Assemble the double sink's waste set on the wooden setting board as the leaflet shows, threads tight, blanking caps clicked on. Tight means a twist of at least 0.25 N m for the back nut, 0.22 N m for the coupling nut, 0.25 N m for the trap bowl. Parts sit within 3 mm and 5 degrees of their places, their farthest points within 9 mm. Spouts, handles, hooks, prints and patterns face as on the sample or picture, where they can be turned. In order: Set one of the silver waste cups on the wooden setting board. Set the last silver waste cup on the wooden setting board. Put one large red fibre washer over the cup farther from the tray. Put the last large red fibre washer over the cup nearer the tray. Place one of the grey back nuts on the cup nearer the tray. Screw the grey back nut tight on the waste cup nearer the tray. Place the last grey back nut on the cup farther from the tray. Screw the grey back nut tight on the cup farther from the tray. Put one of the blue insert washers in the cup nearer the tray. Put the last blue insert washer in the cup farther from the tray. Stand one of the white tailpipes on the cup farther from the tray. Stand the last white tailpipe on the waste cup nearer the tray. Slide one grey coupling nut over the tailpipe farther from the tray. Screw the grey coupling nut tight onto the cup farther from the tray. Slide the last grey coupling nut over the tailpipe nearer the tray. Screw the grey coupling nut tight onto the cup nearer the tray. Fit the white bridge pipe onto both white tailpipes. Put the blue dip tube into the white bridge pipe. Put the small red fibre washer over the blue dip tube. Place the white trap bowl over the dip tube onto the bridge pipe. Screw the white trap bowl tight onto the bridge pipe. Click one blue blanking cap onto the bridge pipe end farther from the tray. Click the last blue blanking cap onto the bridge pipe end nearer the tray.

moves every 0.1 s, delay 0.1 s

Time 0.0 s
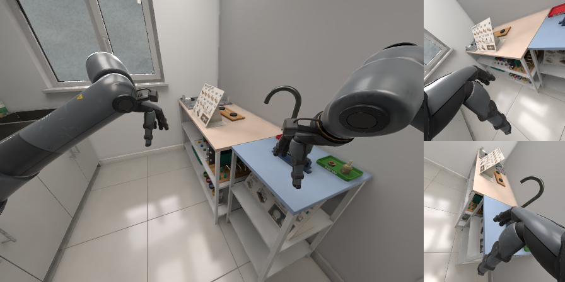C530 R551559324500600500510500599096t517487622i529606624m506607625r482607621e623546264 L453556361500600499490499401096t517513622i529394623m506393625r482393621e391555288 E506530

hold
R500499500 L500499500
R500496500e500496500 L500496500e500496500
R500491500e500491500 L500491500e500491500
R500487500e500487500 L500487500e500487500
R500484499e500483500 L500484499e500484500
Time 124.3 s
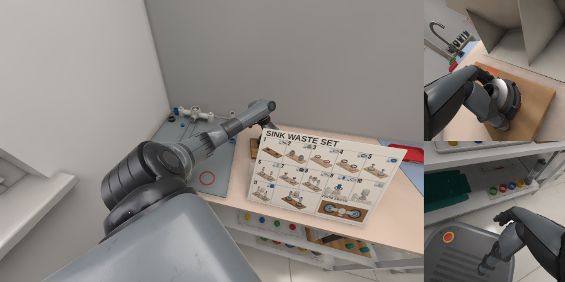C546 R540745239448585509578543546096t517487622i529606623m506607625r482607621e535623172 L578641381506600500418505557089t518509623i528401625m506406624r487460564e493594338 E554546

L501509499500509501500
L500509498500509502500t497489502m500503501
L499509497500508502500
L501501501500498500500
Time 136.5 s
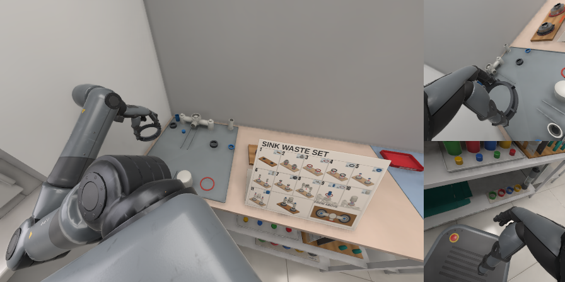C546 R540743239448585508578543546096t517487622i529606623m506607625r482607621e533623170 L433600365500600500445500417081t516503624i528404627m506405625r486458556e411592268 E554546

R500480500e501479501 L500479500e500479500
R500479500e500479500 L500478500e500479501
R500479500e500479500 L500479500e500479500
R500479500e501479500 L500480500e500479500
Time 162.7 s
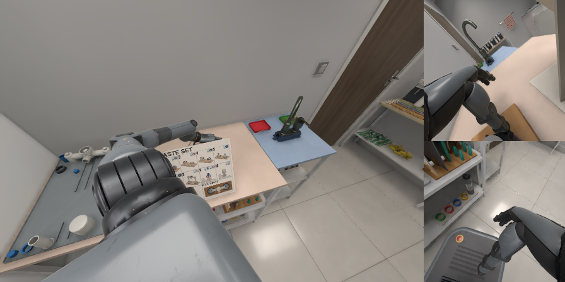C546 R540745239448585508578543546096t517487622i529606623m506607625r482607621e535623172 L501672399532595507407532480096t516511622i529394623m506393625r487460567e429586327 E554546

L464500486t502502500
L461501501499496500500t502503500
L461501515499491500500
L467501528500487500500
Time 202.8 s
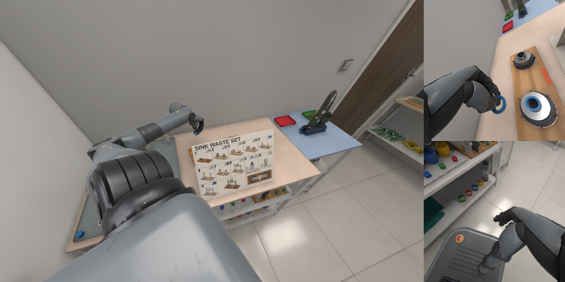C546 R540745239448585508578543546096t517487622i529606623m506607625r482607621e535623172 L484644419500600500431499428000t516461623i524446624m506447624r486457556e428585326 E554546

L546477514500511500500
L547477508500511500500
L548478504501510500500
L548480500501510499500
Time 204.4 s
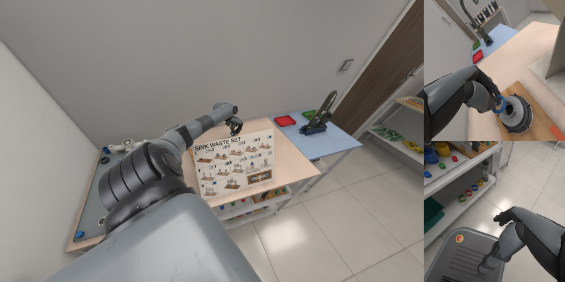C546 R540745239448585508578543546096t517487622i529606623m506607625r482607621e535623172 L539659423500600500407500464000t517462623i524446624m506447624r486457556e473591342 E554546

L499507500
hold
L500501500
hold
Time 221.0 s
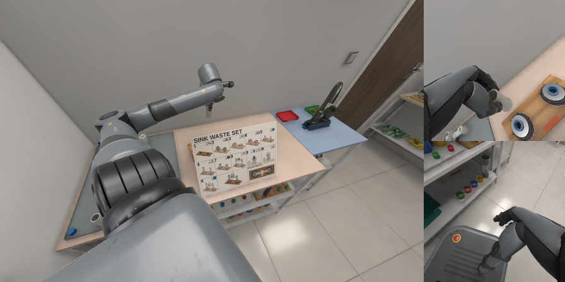C546 R540745239448585508578543546096t517487622i529606623m506607625r482607621e535623172 L503598410499600500513500401023t516473623i525433625m506433624r486458557e432569337 E554546

L551483482500519500500
L550483482500518500500
L550483480500519499500
L549484479500519499500
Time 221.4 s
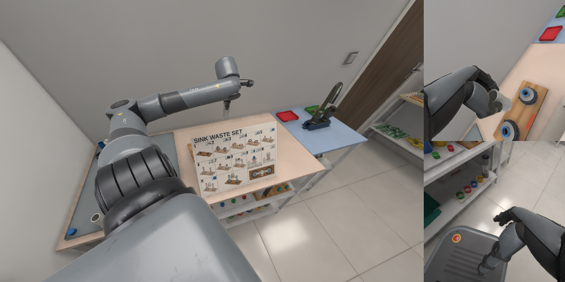C546 R540746239448585508578543546096t517487622i529606623m506607625r482607621e536623173 L525591402499600500485500401023t516473623i525433625m506433624r486458557e441564344 E554546

L548484478500518499500
L548483477500518499500
L548484476500519499500
L548484475500519500500
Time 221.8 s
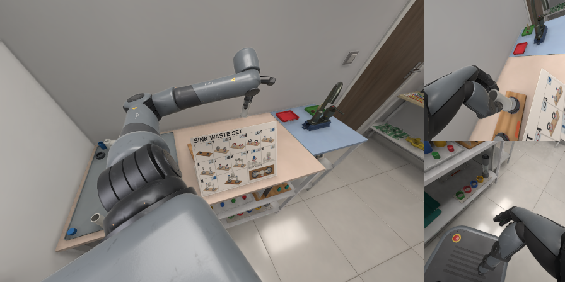C546 R540746239448585508578543546096t517487622i529606623m506607625r482607621e536623172 L546584392500600500458500409023t516473623i525433625m506433624r486458557e453563349 E554546

L548484475499518500500
L548483475500518499500
L547484475500518499500
L546484474500519500500
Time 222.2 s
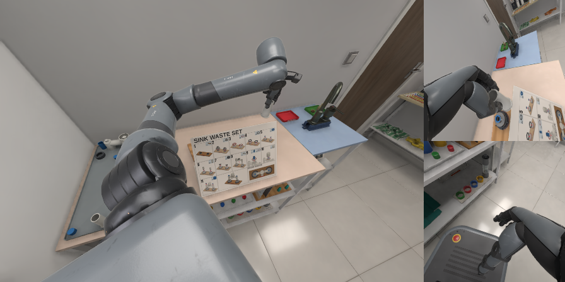C546 R540746239448585508578543546096t517487622i529606623m506607625r482607621e535623172 L567577382500600500435500424023t516473623i525433625m506433624r486458557e470564353 E554546

L546484474500519499500
L546484475500518499500
L547484475500518499500
L547484475500518500500
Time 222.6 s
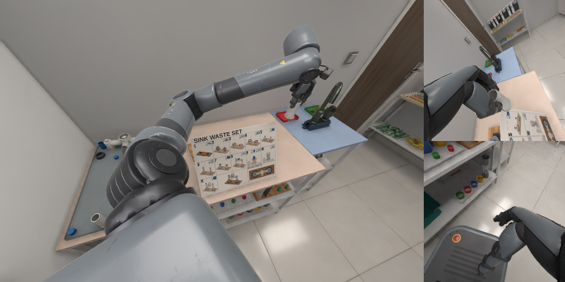C546 R540746239448585508578543546096t517487622i529606623m506607625r482607621e536623172 L588570371500600500416500445023t516473623i525433625m506433624r486458557e489562353 E554546

L548488474500518500500
L548493474500518499500
L546505475500519499500
L542518477500519499500
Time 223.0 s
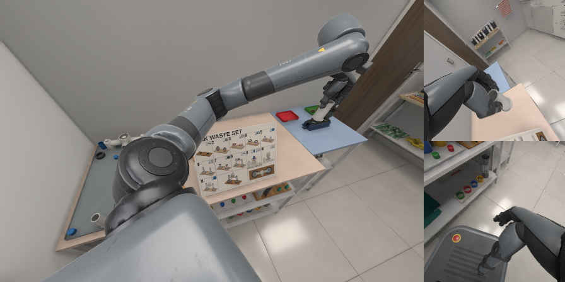C546 R540746239448585508578543546096t517487622i529606623m506607625r482607621e535623173 L608566360499600500405499470023t516473623i525433625m506433624r486458557e507559348 E554546

L532535483500518499500
L522547489500517499500
L512555495500516500500
L504555499500514500500
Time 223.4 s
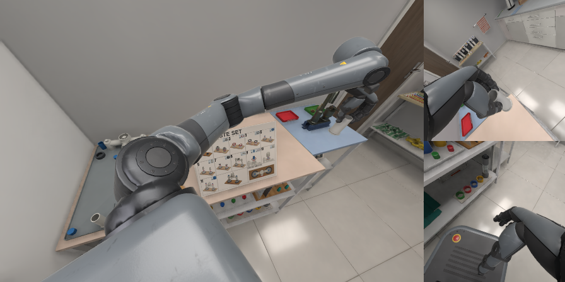C546 R540746239448585508578543546096t517487622i529606623m506607625r482607621e535623173 L621582353500600500400500497023t516473623i525433625m506433624r486458557e514565343 E554546

L500556500500508499500
L500556500500503499500e491522498
L500556500
L500555501
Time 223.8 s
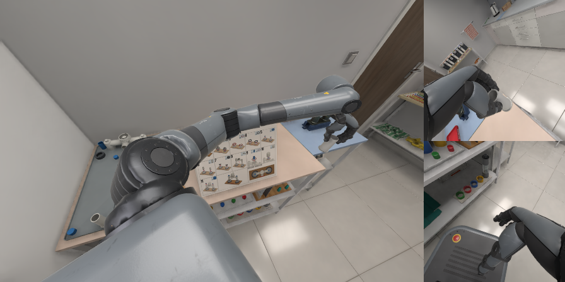C546 R540745239448585508578543546096t517487622i529606623m506607625r482607621e535623172 L622606352500600500400500508023t516473623i525433625m506433624r486458557e511574341 E554546

L500554500t502477492r500499499
L500551500
L500542500
L500533500
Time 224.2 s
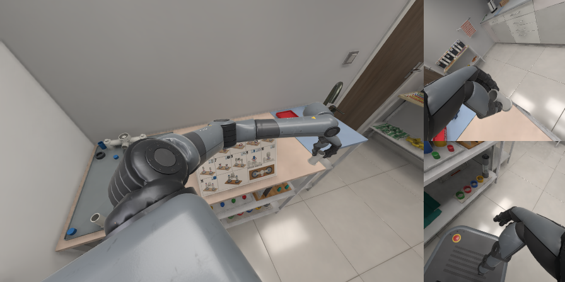C546 R540745239448585508578543546096t517487622i529606623m506607625r482607621e535623172 L622629352500600500400500508023t516473623i525433625m506433624r486457556e511582338 E554546

L500522500
L500514499
L500507500
L500505501
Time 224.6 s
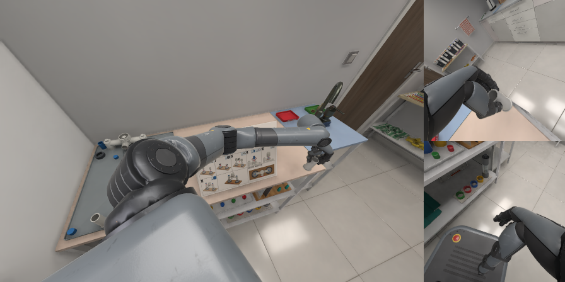C546 R540745239448585508578543546096t517487622i529606623m506607625r482607621e535623172 L622638352500600500400500508023t516473623i525433625m506433624r486457556e511585336 E554546

hold
hold
hold
R500498500 L499497499
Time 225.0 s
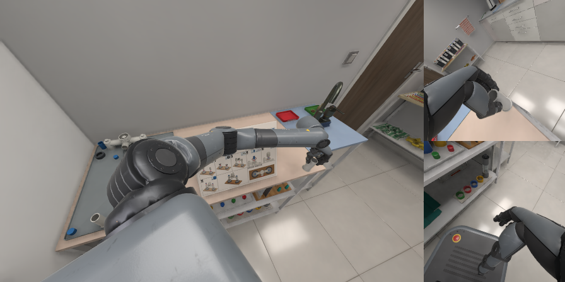C546 R540745239448585508578543546096t517487622i529606623m506607625r482607621e535623172 L622639353500600500400500508023t516473623i525433625m506433624r486457556e511585336 E554546

R500491500e500491500 L499490499e499490501
R500482500e500482500 L500482500e500480501
R500477500e499477499 L500476501e501476501
R500477500e498479498 L499477500e500479500
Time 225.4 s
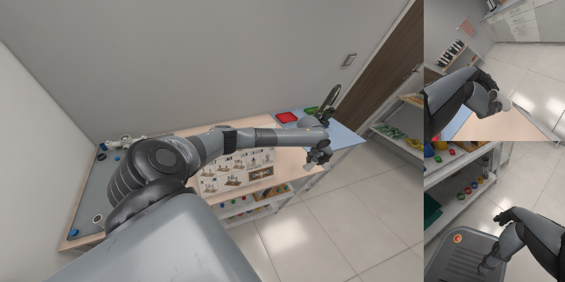C546 R540745239448585508578543546096t517487622i529606623m506607625r482607621e535623172 L622638353500600500400500508023t516473623i525433625m506433624r486457556e511584336 E554546

R500480500e500480500 L500480500e500480500
R499488500e504484504 L500488500e501484499
hold
hold
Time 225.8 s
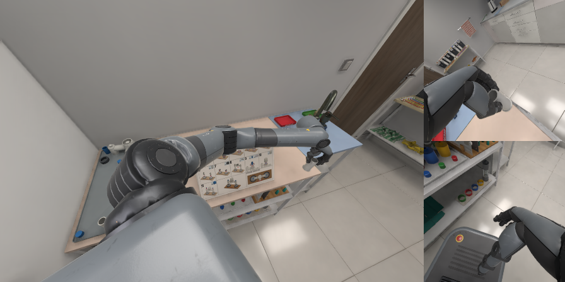C546 R540746239448585509578543546096t517487622i529606623m506607625r482607621e536623173 L622639353500600500400500508023t516473623i525433625m506433624r486457556e511585336 E554546

R500500500
hold
hold
B500500497
